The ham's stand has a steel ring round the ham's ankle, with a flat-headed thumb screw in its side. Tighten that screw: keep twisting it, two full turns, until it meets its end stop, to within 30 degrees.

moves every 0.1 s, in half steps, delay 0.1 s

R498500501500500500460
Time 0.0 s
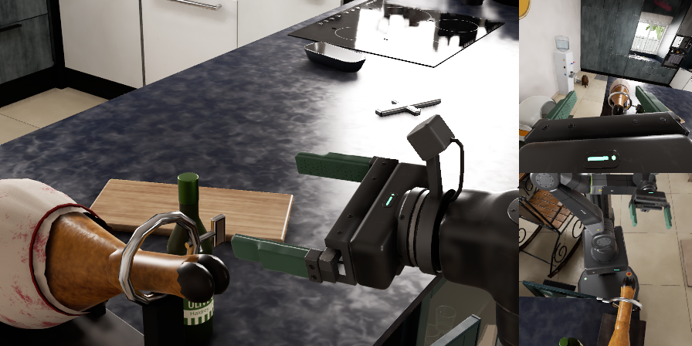C527 R501586407415512552548476584110e594568455

R493502504499500498460
R486504508498502497460
R474508519497504495500
R462514526496504493460
R450520534495502492476
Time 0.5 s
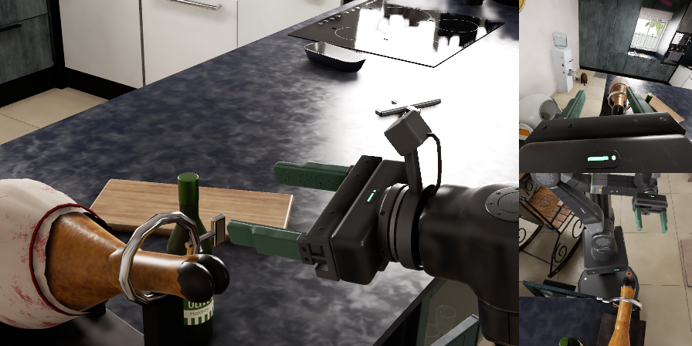C527 R497587410417516553549476584070e597568452

R441524537492498491500
R436528540490494492500
R434528541489492493500
R437526542488488496500
R438524541489486497500
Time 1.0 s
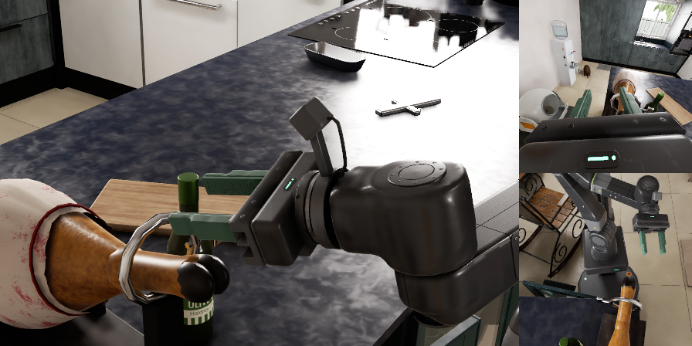C527 R481594420416526548544480587052e607567438

R446524541488484500500
R452522540488482500500
R458518538489480502500
R461514539490480504500
R468514539490480504500
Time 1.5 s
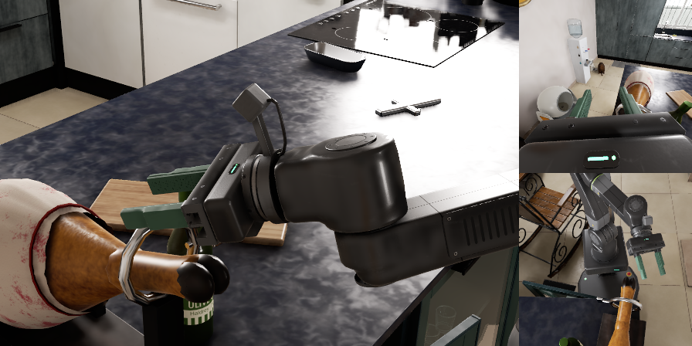C527 R468599431410530532530489595052e609565421

R474510538490480506500
R481508538490478506500
R488508538493478507500
R496506538494478509500
R501504539494478509500
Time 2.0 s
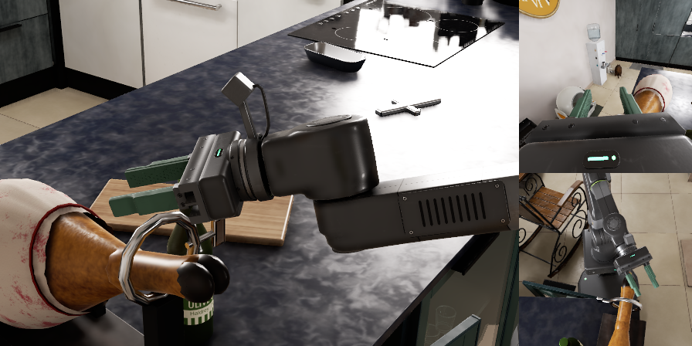C527 R463602441404526511511498599052e602563408

R508504540494478509500
R516504540492476510500
R523506540493476511500
R528506541496478512500
R535508542496476512500
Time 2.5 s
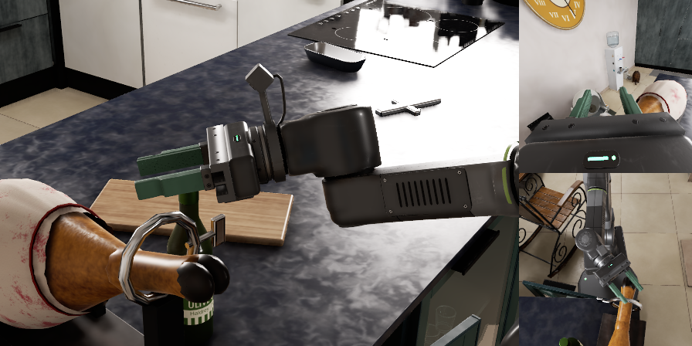C527 R467604452402517489490504599052e589560403

R543510542495476510500
R551514544495476510500
R556516545494476513500
R560522547494474513500
R563530548496472512500
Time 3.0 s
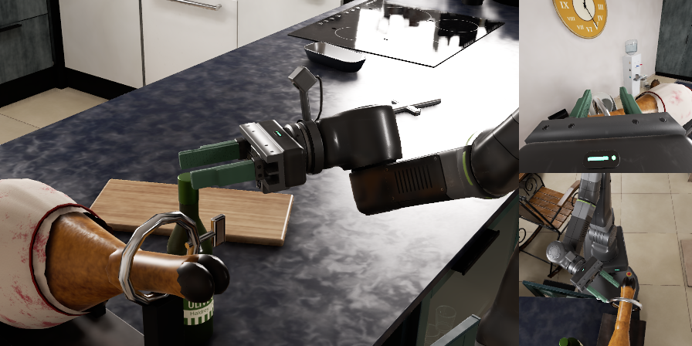C527 R480607464406506468468506595052e575559413

R560542547496472509500
R555552546498470508500
R542560537500468507500
R527564528503468505500
R512562516506472501500
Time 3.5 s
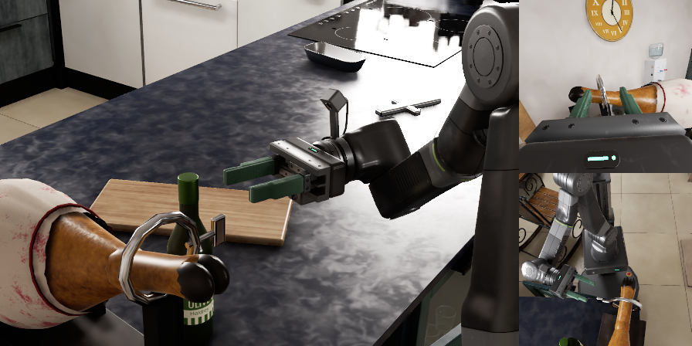C527 R495620476417497444444504583052e566562441

R503554508506476501500
R498542501506480501500
R496530498504486500500
R498516497504492500500
R498506497
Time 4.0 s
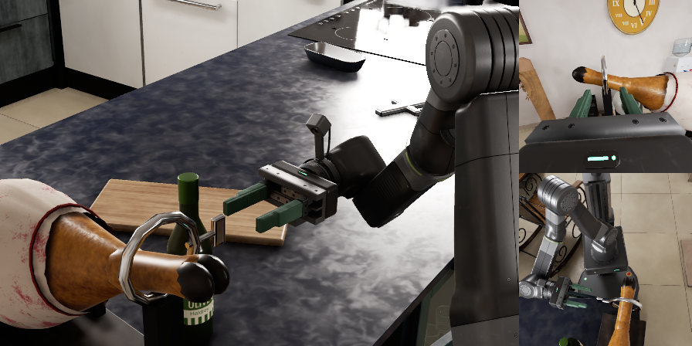C527 R495632478429499430430500571052e561569459

hold
hold
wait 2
R500498496
R501498494
R501498494
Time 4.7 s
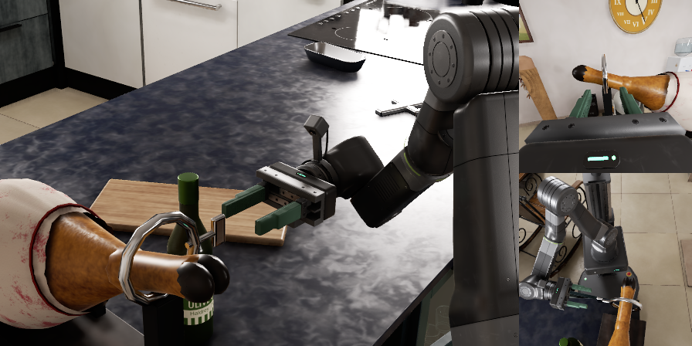C527 R495632478429500429429500571052e560569459

hold
hold
R491500489
R482500478
R474500469
R473500468
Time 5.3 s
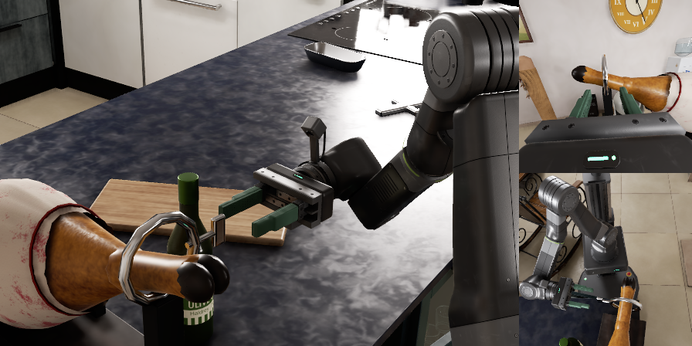C527 R493632476429500429429500571052e560569458

R471498469
R475498471500500500460
R481498477500500500460
R488500484500500500460
hold
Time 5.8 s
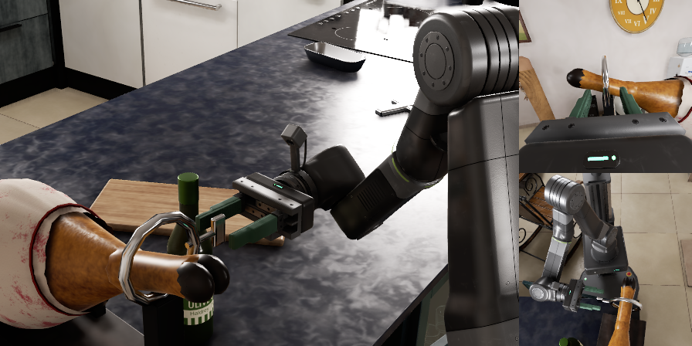C527 R486632469429500429429500571052e557567454

R498500497500500500464
hold
hold
hold
hold
R502500496480500479500
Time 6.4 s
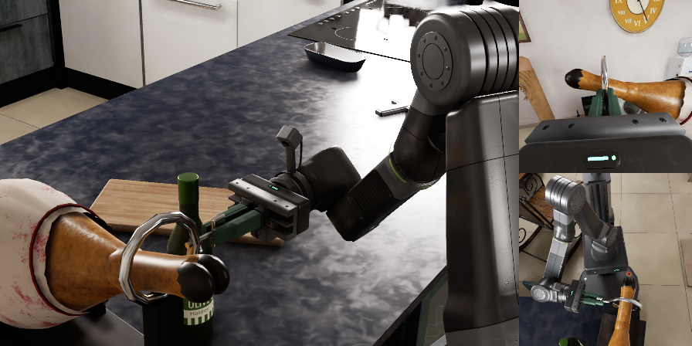C527 R485632468429500429429500571008e556567454

R502500496459500457500
R502500496440500438500
R502500496427500425500
R502500496421500420500
R502500496419500419500
